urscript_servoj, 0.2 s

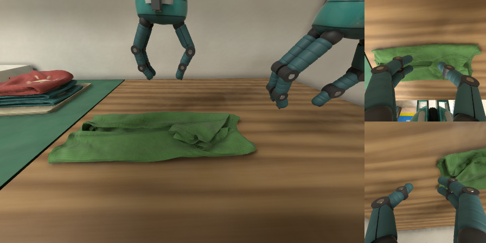R joints 96 78 -79 134 84 -77 -8, 389 -205 118, 14 0 -99, 6 100 1, 50, tips 0 -34 145, 12 33 147, -12 33 147. L joints 100 40 -70 94 -93 94 -20, 487 41 136, 4 4 -100, -9 -100 -4, 50, tips 0 34 145, 12 -33 147, -12 -33 147. Torso joints 448. Base. Head 0 36. Camera 193 0 205, 81 0 -58, 0 -100 0
servoj([1.6819, 1.3610, -1.3741, 2.3305, 1.4729, -1.3492, -0.1385]) # right
rq_move(154) # right
set_thumb([0.000, -0.034, 0.145]) # right
set_index([0.012, 0.033, 0.147]) # right
set_middle([-0.012, 0.033, 0.147]) # right
servoj([1.7472, 0.6957, -1.2189, 1.6339, -1.6161, 1.6372, -0.3526]) # left
rq_move(154) # left
set_thumb([0.000, 0.034, 0.145]) # left
set_index([0.012, -0.033, 0.147]) # left
set_middle([-0.012, -0.033, 0.147]) # left
set_torso([0.448])
set_base([0.000, 0.000, 0.0000])
set_head([0.0016, 0.6206])

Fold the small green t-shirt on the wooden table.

servoj([1.6667, 1.3384, -1.3720, 2.3347, 1.4567, -1.3232, -0.1367]) # right
rq_move(153) # right
servoj([1.7739, 0.5797, -1.2422, 1.5356, -1.6333, 1.6421, -0.3070]) # left
rq_move(153) # left
set_thumb([0.000, 0.035, 0.145]) # left
set_base([0.000, 0.000, 0.0001])
set_head([0.0028, 0.6196])
